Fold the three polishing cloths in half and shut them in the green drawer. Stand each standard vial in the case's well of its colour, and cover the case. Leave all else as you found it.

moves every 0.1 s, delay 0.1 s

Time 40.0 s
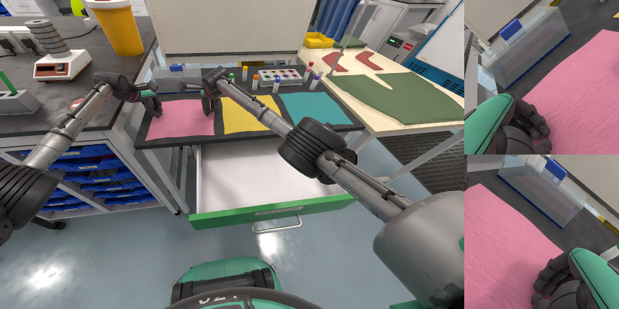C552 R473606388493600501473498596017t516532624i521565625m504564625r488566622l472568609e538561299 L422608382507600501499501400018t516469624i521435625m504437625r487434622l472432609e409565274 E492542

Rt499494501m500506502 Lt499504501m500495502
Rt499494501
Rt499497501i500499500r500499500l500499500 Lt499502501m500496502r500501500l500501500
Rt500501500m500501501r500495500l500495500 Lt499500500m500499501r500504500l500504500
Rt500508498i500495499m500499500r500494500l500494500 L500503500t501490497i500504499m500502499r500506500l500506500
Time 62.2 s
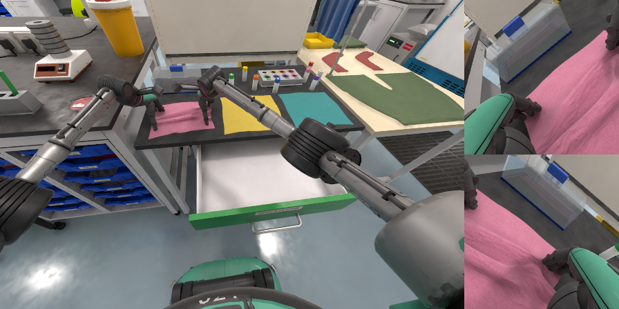C552 R471605385494600501474497597096t515488623i522607624m504606625r487607621l473603603e540562300 L424608378505600502506502400096t515513623i521395624m504392625r488394622l472396602e406569270 E492542

Lm500498500
R501503500500501500500 L499502501501500500500m500499500
R501502501503501500500 L499500500504500500500
R500502502506500500500 L500498499507500501500t500497501
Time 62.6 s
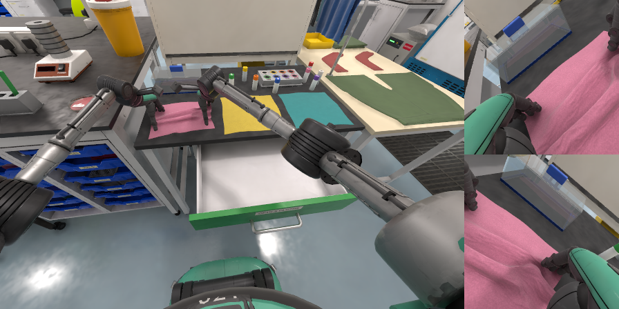C552 R471605385494600504475495597096t515488623i521602625m504606625r487607621l473603603e541563299 L424608377505600504506504400096t515513623i521395624m504391625r488394622l472396602e405569269 E492542

R499501502507500500500i499499500 L500497498509500501500m500502500
R499499502507501500500i499501500 L500497498509500501500t500496501
R498498502508501501500i500504499 L499496499509500501500
R498498501507500501500i500506498 L500497499508500501500
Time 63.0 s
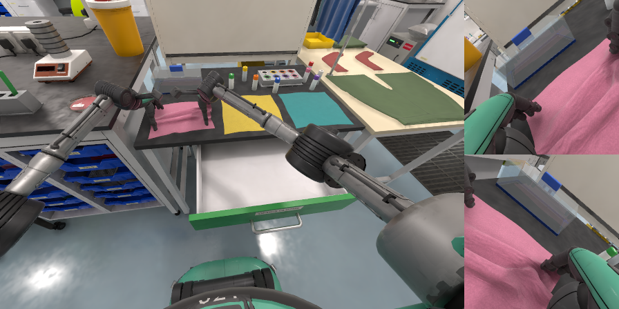C552 R470604386493599515476484596096t515488623i520601626m504606625r487607621l472603603e544565299 L424606377503599516506516401096t515512623i521395624m504393625r488394622l472396602e402572264 E492542

Ri501505499
R500499500 L500500499502500500500
hold
hold
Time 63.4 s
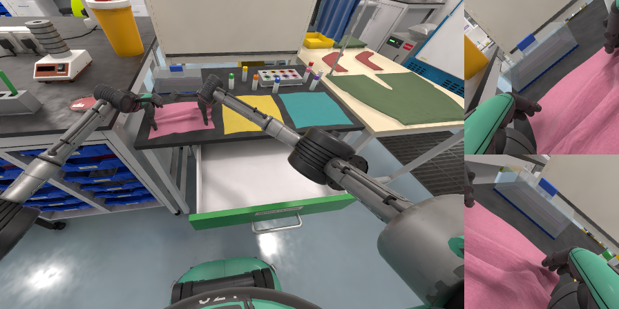C552 R470604387493598518476481595096t515488623i521606624m504606625r487607621l472603603e545566298 L424606377503598520506520402096t515511623i521395624m504393625r488394622l472396602e401573262 E492542

hold
R500500500 Lt500499500
R500501501 L500501501
R500502501
R500502500
R500503500 L500501500
L500502500t500498501
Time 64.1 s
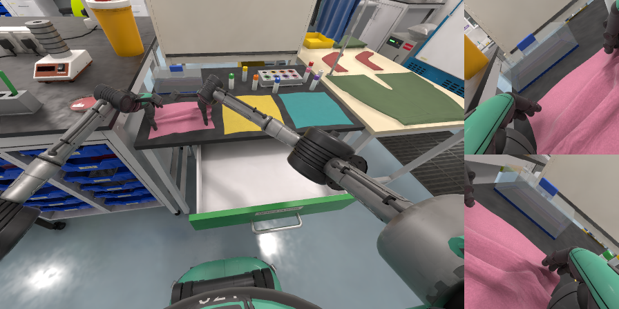C552 R470605387493598518475481595096t515487623i521606624m504606625r487607621l472603603e544566298 L424606377503598520506520402096t515512623i521395624m504393625r488394622l472396602e401573262 E492542

Lt500497501
R500502500501500500500 Lt500497500
Lt500497500
R501503499 L500502500
R501503497t500501500 L500501499
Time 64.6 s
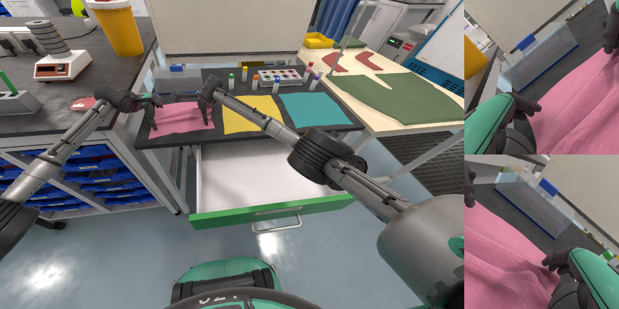C552 R470604387493598518475480595096t515488623i521606624m504606625r487607621l472603603e545566298 L424606377503598520506520402096t515511622i521395624m504393625r488394622l472396602e401573262 E492542

R501503495 L500502499
R501504494 L500502498
R501504494t501497499 L500502498
R501504494 L500502498
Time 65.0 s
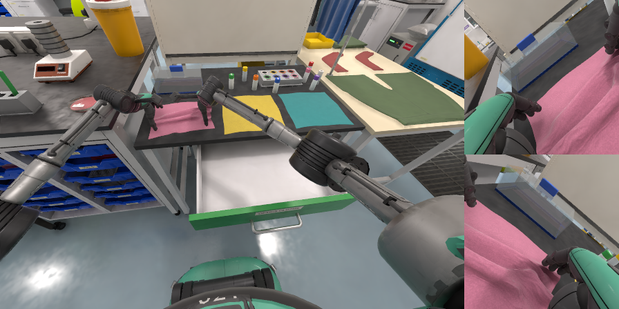C552 R470604385492598518475480595096t514493624i521606624m504606625r487607621l472603603e546568298 L424606376503598520506520402096t515509623i521395624m504393625r488394622l472396602e400573262 E492542

R501504493t502492498 L500502498t501499500
R501504492t502491498 L500502497
R501504492t502490497 L500503497
R501504493t502491497 L500503497t502501500
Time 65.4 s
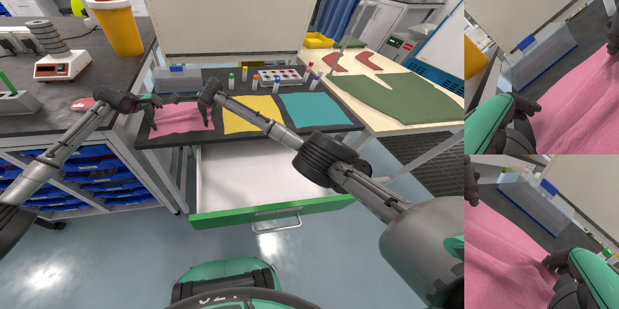C552 R471604382492598518475480595096t515491624i521606624m504606625r487607621l472603603e548569297 L424606375503598520506520402096t515507623i521395624m504393625r488394622l472396602e400574261 E492542

R501504493t502491496 L501503497t502501500
R501504493 L501503497
R501503493 L501503497
R502503493 L500503496t503503500
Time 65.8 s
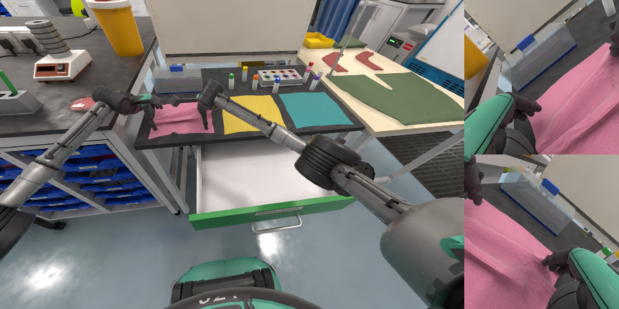C552 R471605380493598518475480595096t516486622i521606624m504606625r487607621l472603603e550570297 L425606374503598520506520402095t514504624i521395624m504393625r488394622l472396602e399574260 E492542

R501503493t501496499 L500503496
R501503493 L501503496t503505500
R501504493t500497499 L501503496t503506499
R502504493 L501503496t504506499
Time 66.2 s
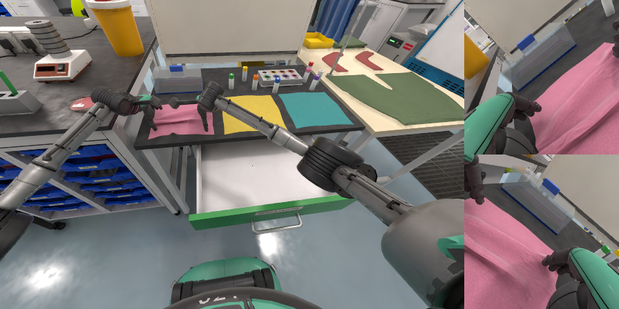C552 R471605377492598518475480595096t515488623i521606624m504606625r487607621l472603603e552571296 L425606373503598520506520402093t515502625i521395624m504393625r488394622l472396602e399574259 E492542

R502504493
R501504492 L501503497
R501504492t501493498 L501503496
R501504493
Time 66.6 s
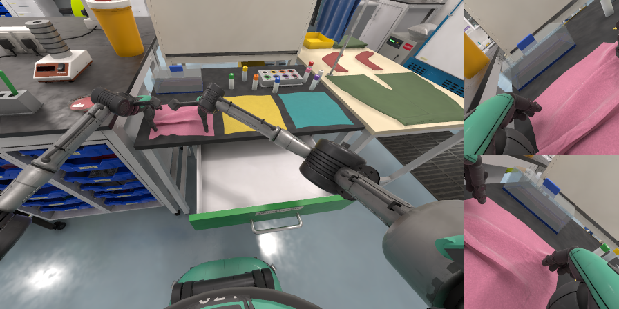C552 R472605375492598518475480595096t515489623i521606624m504606625r487607621l472603603e553572296 L425606372503598520506520402093t516502624i521395624m504393625r488394622l472396602e398574258 E492542

R501504495 L500503497
hold
Rt502492497
R501505498t502491497
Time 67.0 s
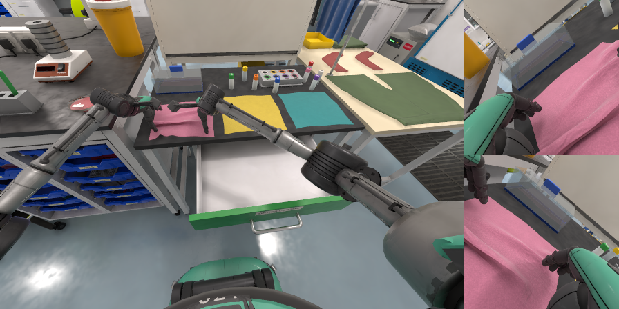C552 R472604374492598518475480595096t515489623i521606624m504606625r487607621l472603603e554573296 L425606372503598520506520402093t517502625i521395624m504393625r488394622l472396602e398574258 E492542

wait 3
Rt501492497
hold
hold
Rt501492497 Lt501506499
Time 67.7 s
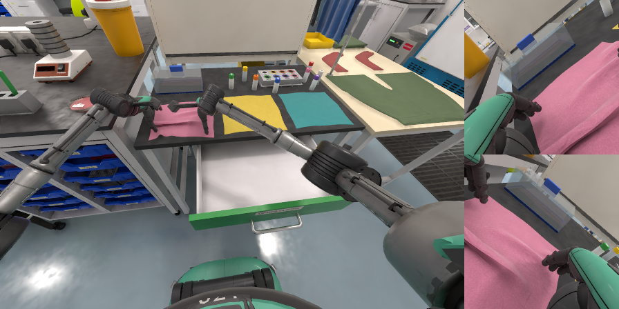C552 R472605374492598518475481595096t515487623i521606624m504606625r487607621l472603603e554573296 L425606372503598520506520402093t517502625i521395624m504393625r488394622l472396602e398574258 E492542

hold
hold
hold
Rt501493497
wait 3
Rt501495498 Lt501506498
hold
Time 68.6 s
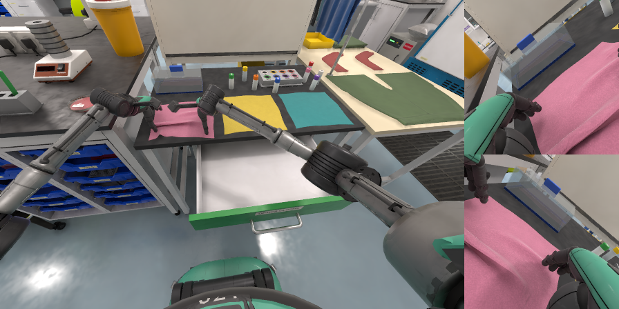C552 R472605374492598518475481595096t515486622i521606624m504606625r487607621l472603603e554573296 L425606372503598520506520402093t517502625i521395624m504393625r488394622l472396602e398574258 E492542

Rt500494497
Rt500493497 Lt501506499
hold
Rt500493497
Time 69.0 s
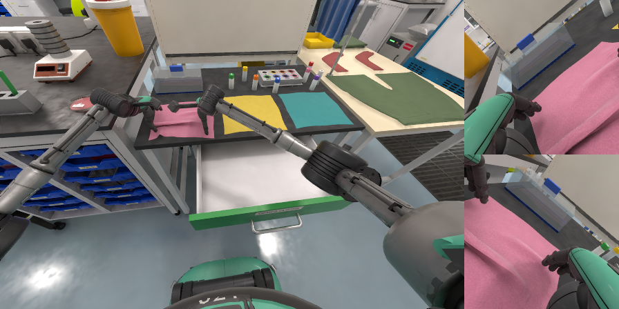C552 R472605374492598518475481595096t515484622i521606624m504606625r487607621l472603603e554573296 L425606372503598520506520402093t517503624i521395624m504393625r488394622l472396602e398574258 E492542

hold
hold
Lt500506499
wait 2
Rt499495497
hold
Lt500505499
hold
Rt500497499
Rt500498499
Rt500499499 L500503499
Rt500499499
Rt500499499
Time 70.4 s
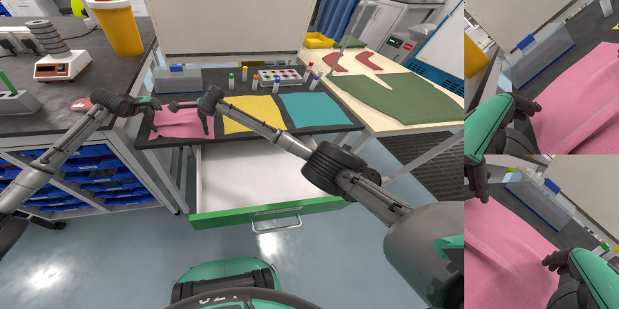C552 R472605374492598518475481595096t515484620i521606624m504606625r487607621l472603603e554573296 L425606372503598520506520402093t516502624i521395624m504393625r488394622l472396602e398574258 E492542

Rt500499500
Rt500501500
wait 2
L500503498
R501502499 L499503497
L499503495t501505499
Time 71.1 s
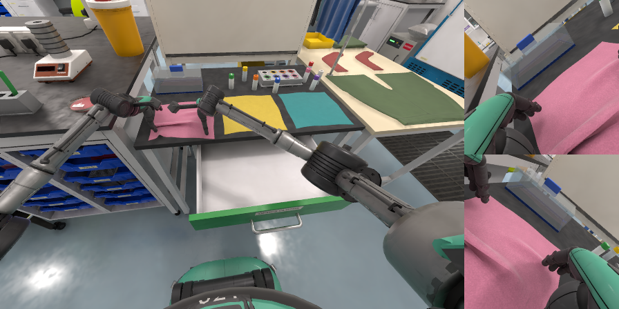C552 R472605373492598518475481595096t515485620i521606624m504606625r487607621l472603603e554573295 L425606372503598520506520402093t516502624i521395624m504393625r488394622l472396602e398574258 E492542

Rt500499500 L499503494
R500503499 L499503494
Rt499498499 L499503494
R501503498 L499503493
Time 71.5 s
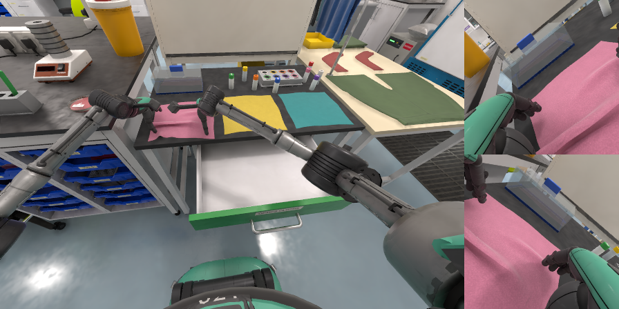C552 R472605373492598518475480595096t515486621i521606624m504606625r487607621l472603603e554573295 L425606370503598520506520402092t517501624i521395624m504393625r488394622l472396602e397575256 E492542

Rt500498499 L499503493
R501502498t500498499 L499504494
L499504494
R500503498 L499504493
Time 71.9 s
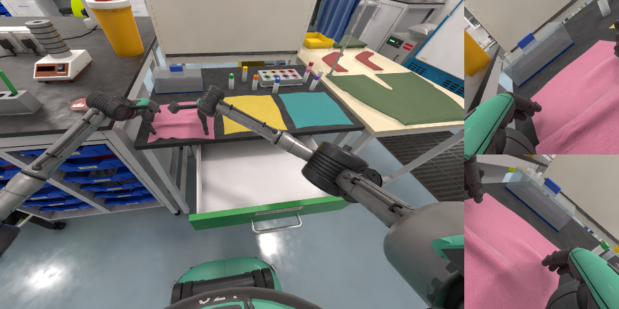C552 R472605373493598518475481595096t515487621i521606624m504606625r487607621l472603603e554573295 L425606367503598521506520402091t518500624i521395624m504393625r488394622l472396602e395575254 E492542

R500503498 L499504492
L498504493
R501503498 L498504493
R501503498 L499504493
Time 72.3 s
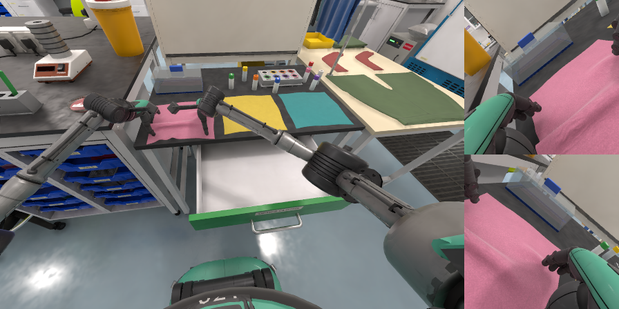C552 R472605372493598518475480595096t515488622i521606624m504606625r487607621l472603603e554573295 L424606365503598521506520402091t518500624i521395624m504393625r488394622l472396602e394575252 E492542

R500503497t501496499 L499504493
L499504493
L498504493t499507499
R501503498t501495498 L498504493
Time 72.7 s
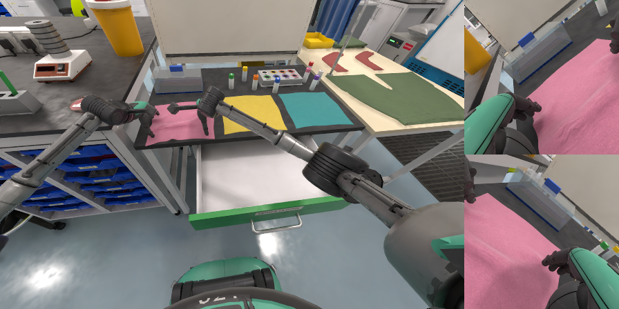C552 R472605372493598518475480595096t514489622i521606624m504606625r487607621l472603603e555574295 L424606363503598521506520402091t518500624i521395624m504393625r488394622l472396602e393575250 E492542

Rt501496498 L499504493
R500503497t501496498 L499504493t498508499
Rt501496498 L498504493t498508499
R500503498 L498504493
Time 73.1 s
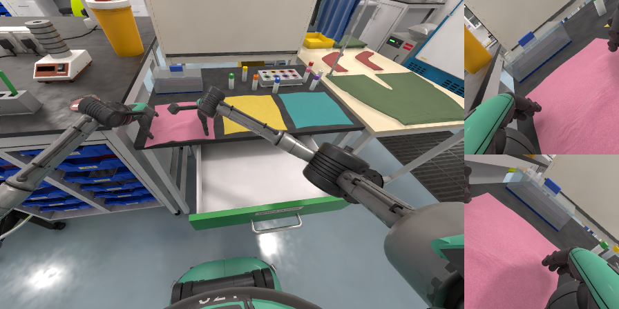C552 R472605371493598518475480595096t515488622i521606624m504606625r487607621l472603603e555574295 L424606361503598520506520402090t518499624i521395624m504393625r488394622l472396602e392575249 E492542

hold
Rt501496499 L499504497
hold
hold
hold
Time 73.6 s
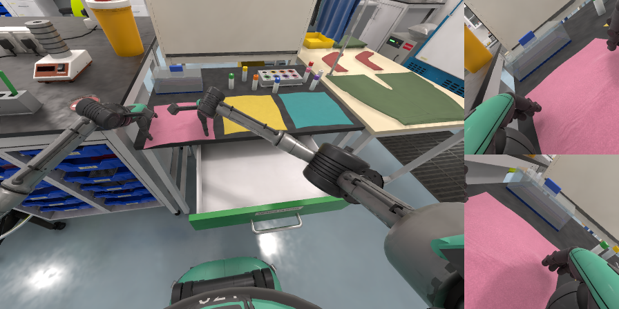C552 R472605371493598518475481595096t515487622i521606624m504606625r487607621l472603603e555574295 L424606360503598520506520402090t518499625i521395624m504393625r488394622l472396602e391575248 E492542

hold
R500500499t501504501i500494502m500498500r500497500l500498501 L499501499t497502501i500502501m500503500r500502500l500501501
R500497500t500512502i500488501m500492500r500491500l500494503 L499497500t497496500i500508501m500508500r500508500l500505503
R500494502500500500500t500516502i500485501m500488500r500487500l500490505 L499494501t497497500i500512501m500512500r500512500l500508504
R499491504t500513502i500489500m500488500r500487500l500490504 L500492503500500500500t499497499i500512500m500512500r500512500l501508504
R499494505498500500500i500497500m500488500r500494500l500495502 L500494506498499500500t500499499i500509499m500512500r500511500l501508504
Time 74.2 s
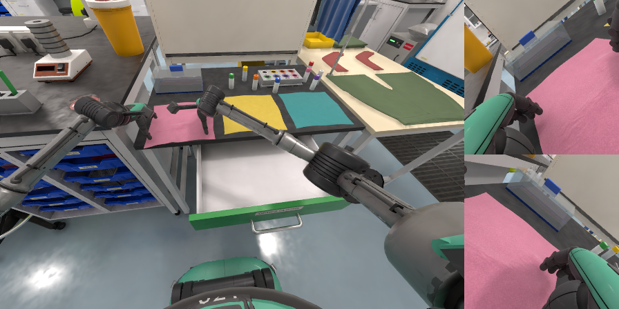C552 R472603372493598518475481595077t515501625i521590626m504595625r487594621l473593608e555573295 L424604360503598520506520402075t515496625i521407626m504405625r488405622l472403606e391574249 E492542

R500498507496499500500i500497500m500495500r500494500l500497501 L501498509496498499500t500498500i500504500m500505500r500505500l500507503
R501500510495499499500t500501498m500496500 L501500511495498499500t500499500i501500500m500501500r500504500l500503501
R501500511496499499500t500499500i500496500m500498500 L501501511495499499500t500492500i500503500m500501500l500503501
R500500511496499499500t500515500i500489500m500493499 L500500512496499500500t500499500i500502500m500502500
